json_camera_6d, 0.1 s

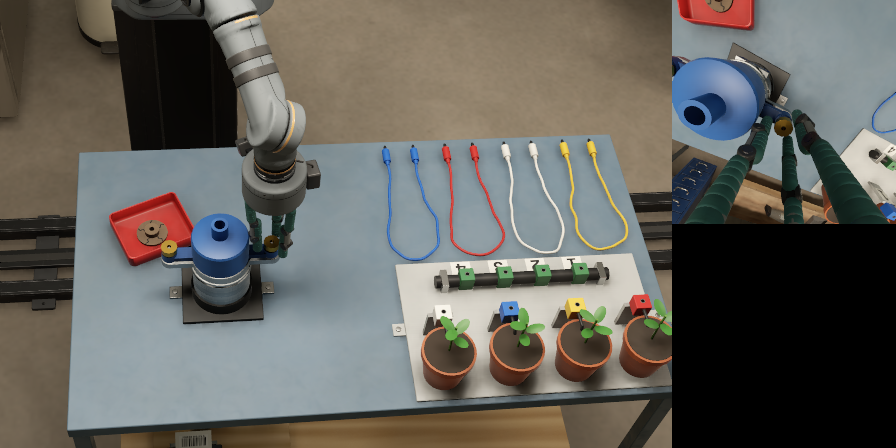R -106 29 1803, -7 58 81, 24 -78 58, 35. Camera 1634, 7 -58 -81
{"arm": {"position": [-0.106, 0.029, 1.803], "rotation": [-0.970, -0.228, 0.086, 0.235, -0.780, 0.579], "gripper": 0.035}}

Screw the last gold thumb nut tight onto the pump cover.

{"arm": {"position": [-0.106, 0.029, 1.803], "rotation": [-0.985, 0.091, -0.146, -0.159, -0.804, 0.573], "gripper": 0.019}}
